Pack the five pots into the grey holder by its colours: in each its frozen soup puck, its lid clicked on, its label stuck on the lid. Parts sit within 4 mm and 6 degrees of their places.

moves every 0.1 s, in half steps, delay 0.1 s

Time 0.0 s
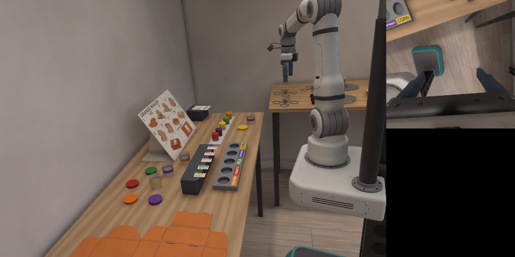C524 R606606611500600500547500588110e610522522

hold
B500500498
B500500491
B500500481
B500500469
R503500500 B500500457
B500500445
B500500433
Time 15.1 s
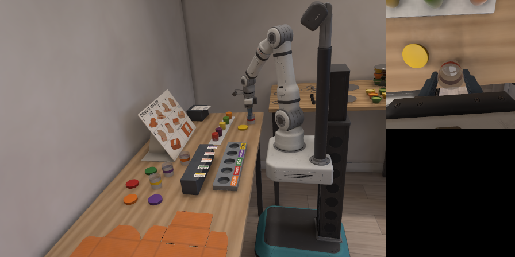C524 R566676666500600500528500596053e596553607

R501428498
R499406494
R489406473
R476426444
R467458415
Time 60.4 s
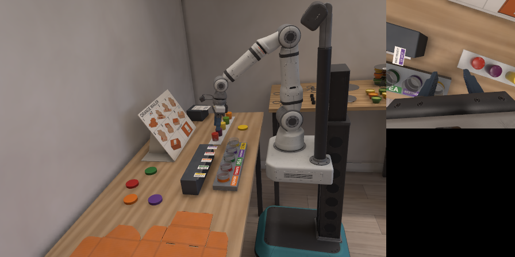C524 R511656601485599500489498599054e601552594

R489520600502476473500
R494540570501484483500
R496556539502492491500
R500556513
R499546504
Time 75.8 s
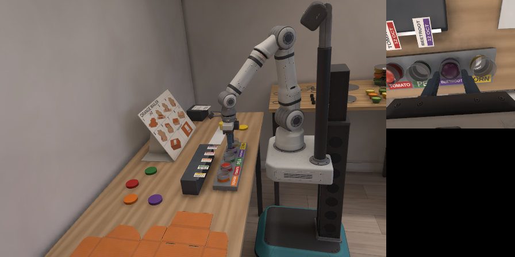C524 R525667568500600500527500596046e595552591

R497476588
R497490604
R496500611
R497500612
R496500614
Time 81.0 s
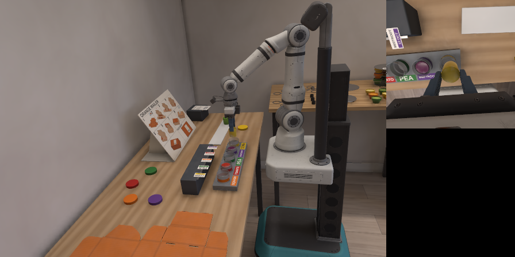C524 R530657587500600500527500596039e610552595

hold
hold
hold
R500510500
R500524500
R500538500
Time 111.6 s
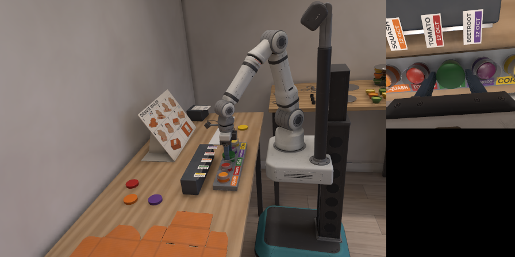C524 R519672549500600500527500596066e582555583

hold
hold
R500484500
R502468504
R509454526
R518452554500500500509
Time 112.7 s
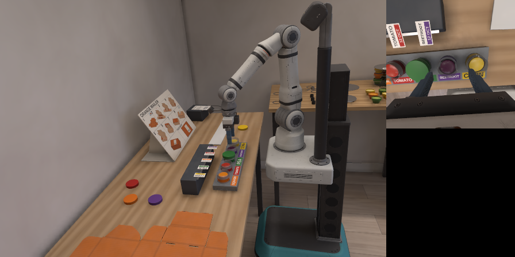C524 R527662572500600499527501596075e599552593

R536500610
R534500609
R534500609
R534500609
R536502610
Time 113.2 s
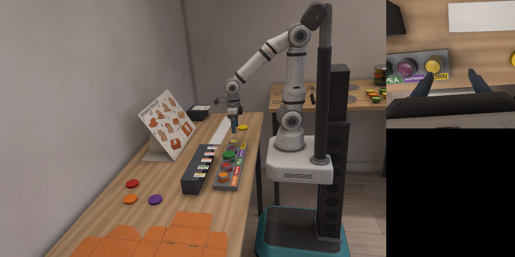C524 R535662600499600499527501596075e612552593

R536502610
R536502610
R536500610
R536500610
R534502612
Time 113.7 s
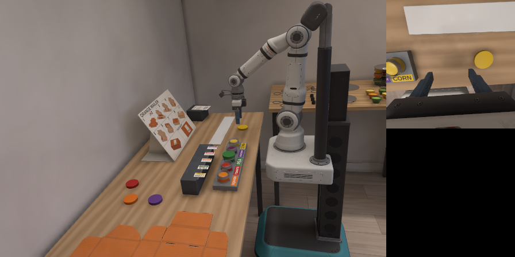C524 R544662625499600499527501596075e612552589

R532508608
R526526587
R518544562
R510560535
R504564517
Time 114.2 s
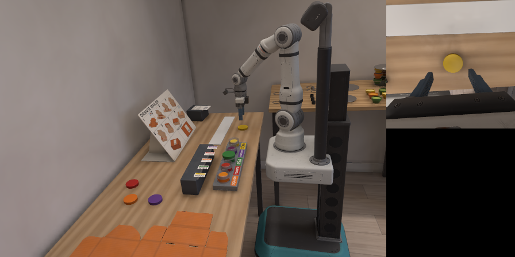C524 R551668649499600499527501596075e602552595

R502556504501500498500
R500544500
R500524500
hold
hold
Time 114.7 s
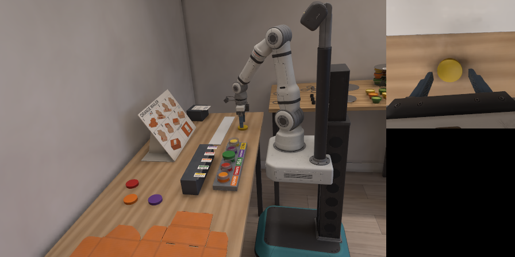C524 R551679650500600500527500596075e594553604

hold
R498512499
R498524499
R498530499
R500526497
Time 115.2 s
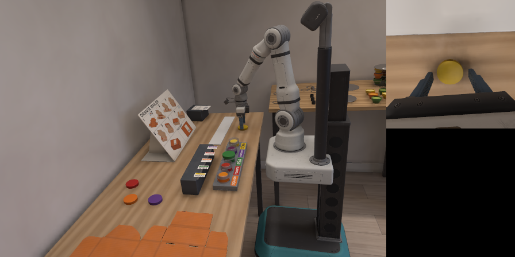C524 R551682650500600500527500596075e592553606

R500516497
hold
hold
R500498500500500500480
hold
hold
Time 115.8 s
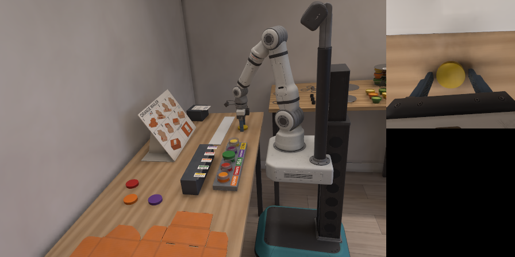C524 R551685650500600500527500596075e590554608

R500500500
hold
hold
R500500500500500500495
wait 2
R500486500
R500466500
R498434499
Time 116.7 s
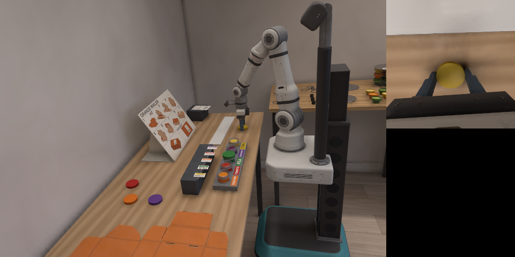C524 R551684650500600500527500596059e591554607

R498414493
R490414471
R481432445500500500500
R471462419
R467486402
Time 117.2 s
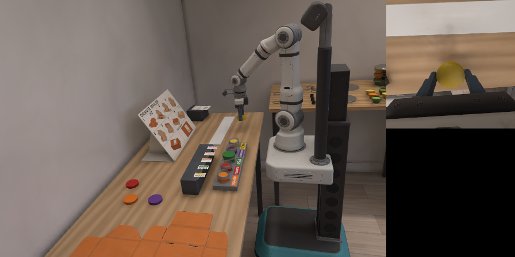C524 R549666644500600500527500596059e603552593

R466498394
R465502392
R465502392
R465502392
R465502392
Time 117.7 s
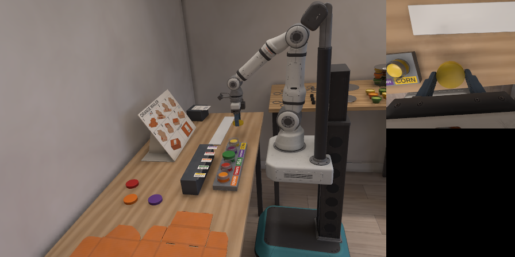C524 R541664618500600501527499596059e611552591

R465502392
R465506395
R467510402
R476516428
R486522460
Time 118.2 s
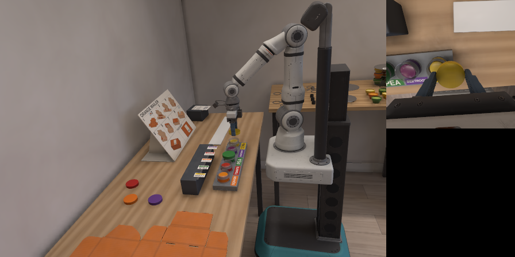C524 R533664594500600501527499596059e607552594

R496518483
hold
hold
hold
R500506500500500500490
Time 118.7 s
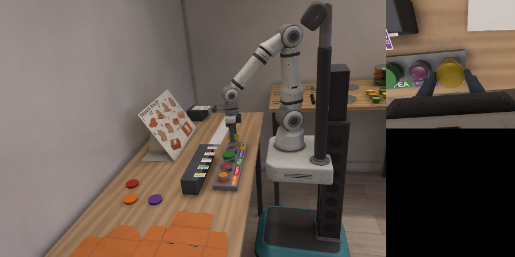C524 R531668586500600500527500596059e603552594

R500514500
R498518499
R498518499
R500518500
R500518500
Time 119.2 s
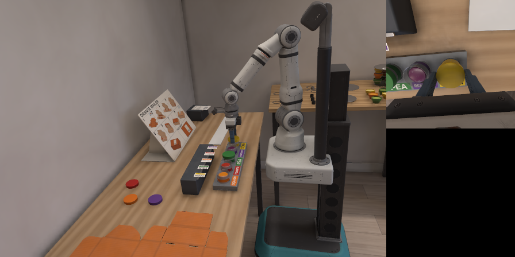C524 R530671586500600500527500596059e600552594

R500520500
R500526500
R500526500
hold
R500516500
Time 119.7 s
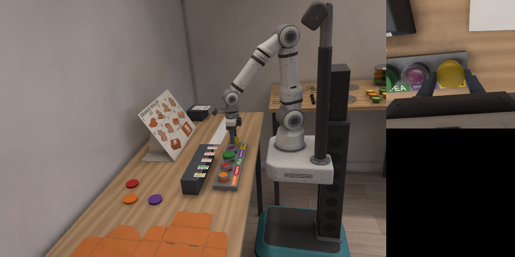C524 R530672586499600500527500596059e599552594

R500504500
R502494501
R502484501
R500484500
hold
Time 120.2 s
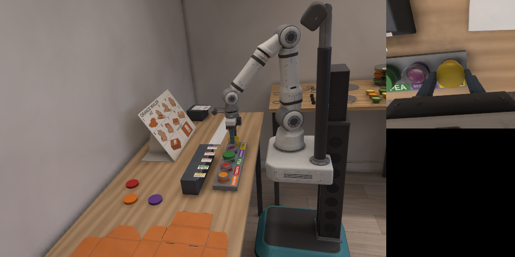C524 R530671586500600500527500596059e601552594

hold
hold
R500506500
R499512502
R499512502
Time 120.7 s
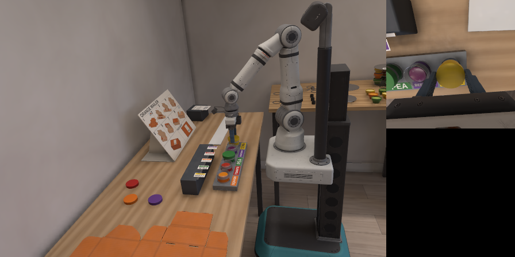C524 R530670586500600500527500596059e601552594

R500506500500500500510
R501502498500500500507
hold
hold
hold
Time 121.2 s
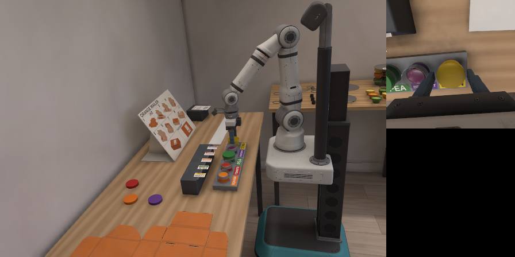C524 R530672586500600500527500596066e599552594

hold
R500482500
R495464496
R475452479500496503500
R452454457500494503509
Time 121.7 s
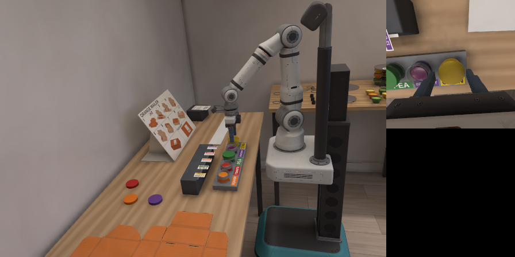C524 R530667586500600500527500596066e602552594

R429470435500490503500
R418488421500488503500
R411500416500488503500
R411502416499488504500
R412502419499488504500
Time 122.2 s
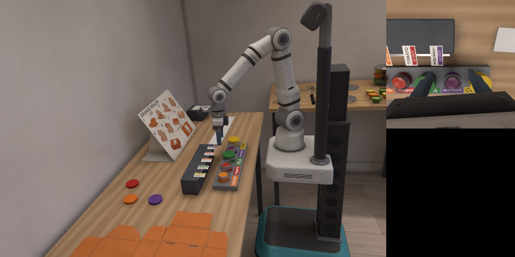C524 R510662568497600501518500598075e589553590

R412500419499488504500
R410502417499488504500
R411502416499488504500
R411502416499488504500
R410500417499488504500
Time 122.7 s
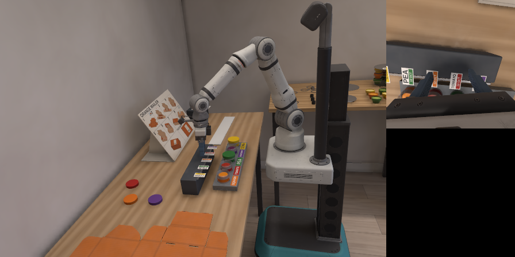C524 R488662546494600500507500600075e568559580

R412500419499488504500
R412500419499488507500
R413502417499488507500
R412502419499488504500
R412502419499488504500
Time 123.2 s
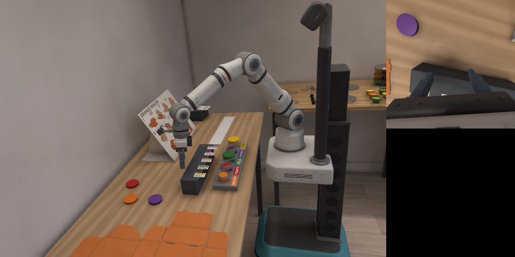C524 R465661525490600499497500600075e550571567

R412502419499488504500
R412500419501488506500
R413504420501488506500
R424518429499490504500
R440536444499490504500
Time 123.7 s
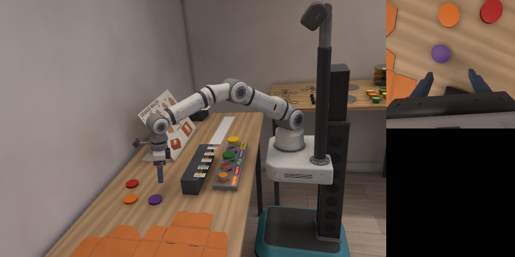C524 R442662504488599499486500599075e531595553

R463556466
R483564483
R495558496
R498546499
R500526500
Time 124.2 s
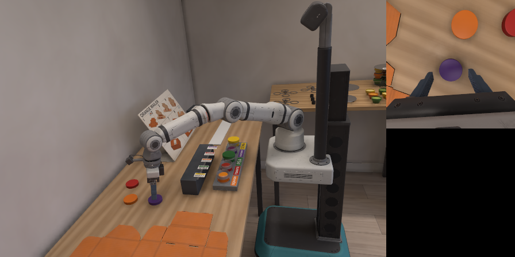C524 R436676497486599498483500598075e523614547

hold
hold
hold
hold
R500510500
R500522500
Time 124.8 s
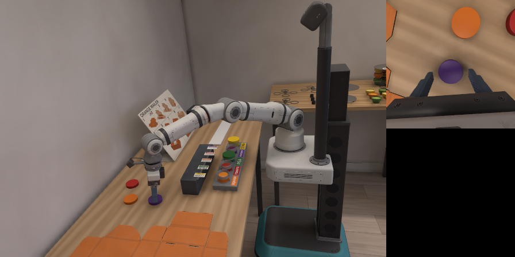C524 R435678497486599498483500598075e523614547

R500530500
R502526501
R500514500
R500504500
hold
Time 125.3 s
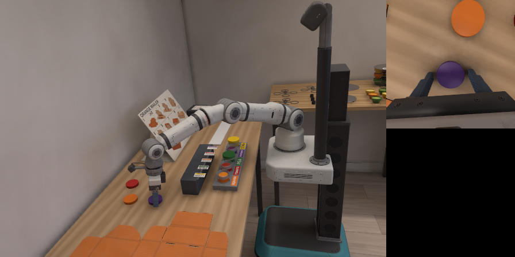C524 R435684497486599498483500598075e522615546

R502500501500500500481
hold
hold
hold
hold
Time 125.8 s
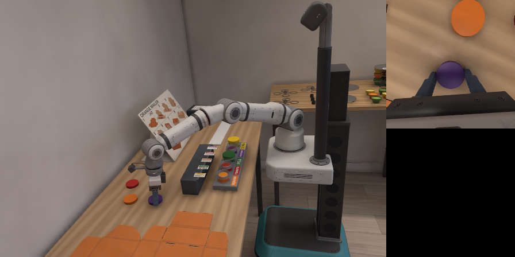C524 R436684498486599498483500598059e522615546

hold
R500482500500500500496
R500462500
R500430500
R503410503
R521408518500504500500
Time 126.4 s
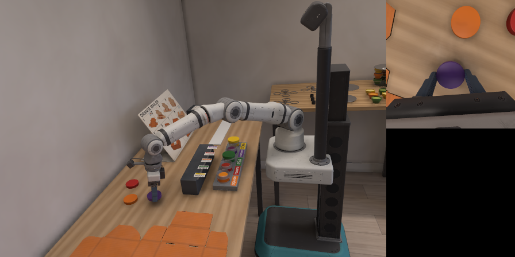C524 R435677498486599498483500598059e523614547

R543424533500506500500
R564452551500510500500
R579480561500512500500
R589496569501512498500
R592498571501512498500
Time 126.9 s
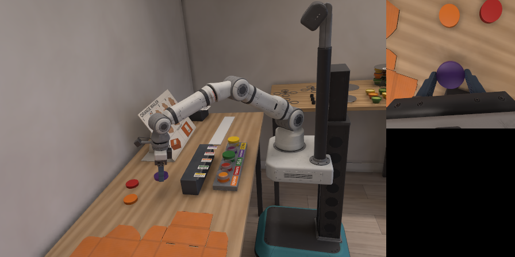C524 R447661507485599498489500599059e535590555

R592500571500514497500
R590500573500514497500
R592500571501512498500
R592500571501512498500
R592500571501514498500
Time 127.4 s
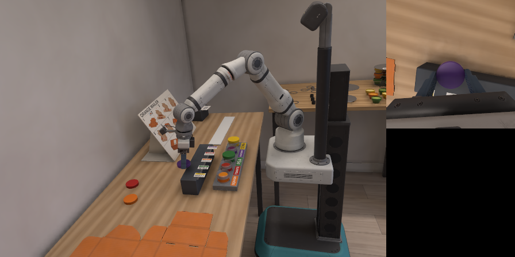C524 R471661525486599500500500600059e554569567

R590498570501514498500
R590498570501512498500
R590498570501512498500
R590500573500514500500
R590500570500514500500
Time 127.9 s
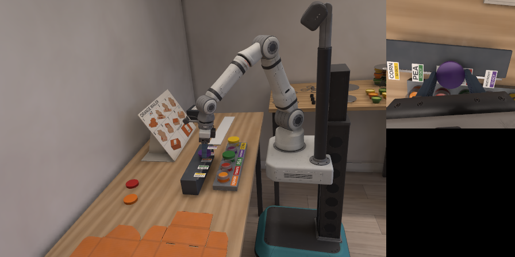C524 R494661544486599502512500599059e574557579

R590498570501514498500
R590498570501512498500
R587506567501512498500
R578516563501512498500
R552526541501508498500
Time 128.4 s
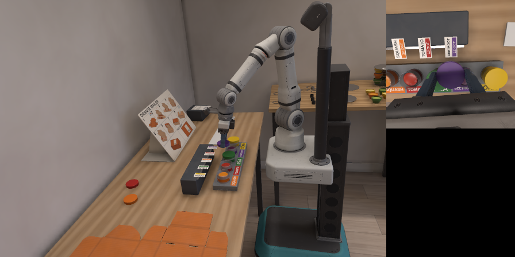C524 R518662562486599503523500597059e596552591

R527532520
R508524506
hold
hold
hold
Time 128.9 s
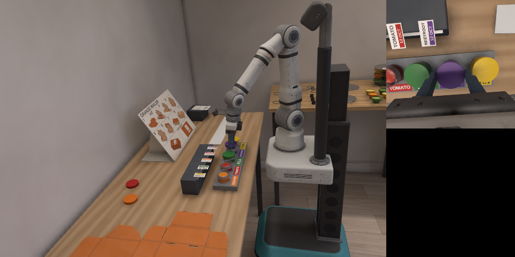C524 R525667568487599504527499596059e600552593

R500506500500500500490
R500514500
R500518500
R500518500
R500518500
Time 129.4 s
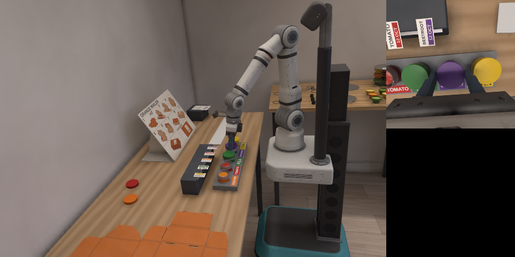C524 R525670568487599504527499596058e598552592

R499518502
R499520502
R499526502
R499526502
R497524500498500499500
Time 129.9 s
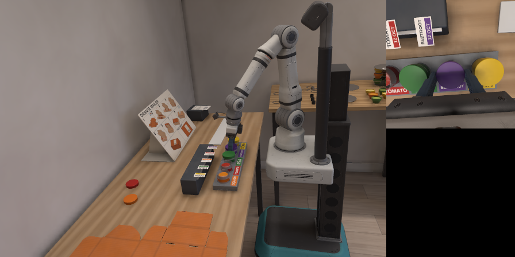C524 R525671568486599504527500596058e596552591

R499516502
R500504500
R500494500
R500484500
R500484500
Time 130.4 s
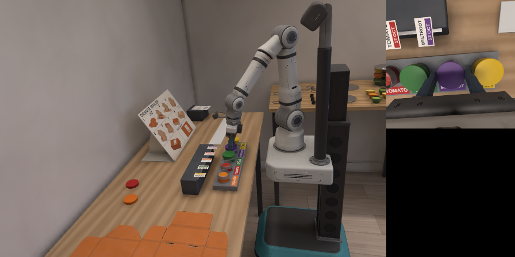C524 R525671568487599504527500596058e597552592

hold
R500498500
hold
R500500500
R500506500
R500514500
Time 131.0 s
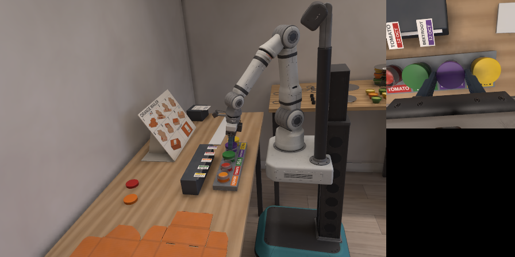C524 R525669568487599504527500596058e599552592

R500512500
R500508500500500500510
R500502500500500500508
hold
hold
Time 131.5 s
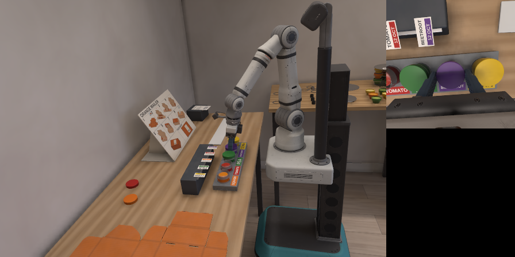C524 R525671568487599504527500596062e597552592

hold
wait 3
R500484500
R494466498
R472452493500500503500
R443452484502500504509
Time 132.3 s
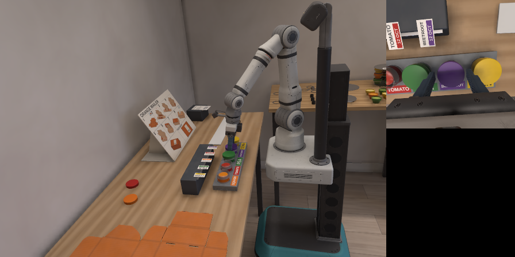C524 R524668568487599504527500596066e599552592

R414468475502500507500
R396486468502498507500
R388498466504498508500
R386502465502498510500
R388500466502498510500
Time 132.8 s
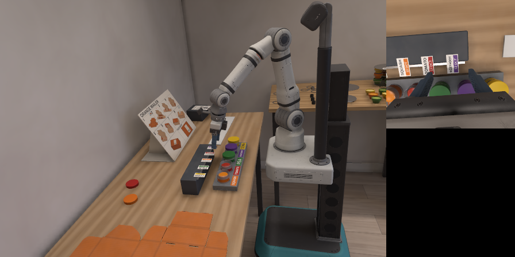C524 R506661562482598505526500597075e586554587

R386500468501500508500
R386500468501500508500
R388500466502498510500
R388500466502498510500
R388500466501498511500
